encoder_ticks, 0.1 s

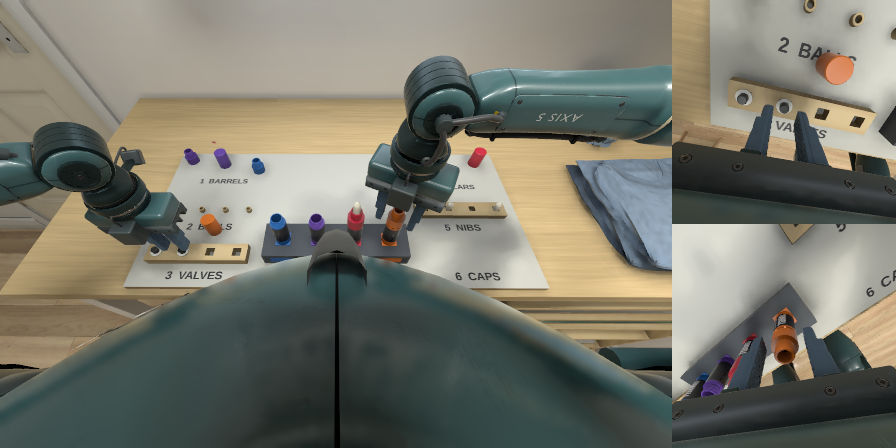R joints 88 37 -90 124 -92 89 -67, 345 -101 122, 0 0 -100, -44 -90 0, 44. L joints 75 78 -89 131 78 -82 55, 324 299 66, 1 0 -100, 1 -100 0, 26. Torso joints 367. Base. Head 0 57. Camera 99 0 481, 54 0 -84, 0 -100 0
3052,2470,1019,3461,999,3065,1288,44,2902,2933,1035,3540,2936,1120,2670,26,367,0,0,2048,2050,2699

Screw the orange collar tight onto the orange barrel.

3050,2470,1021,3461,999,3066,980,44,2902,2933,1035,3541,2936,1120,2670,26,367,0,0,2048,2050,2699
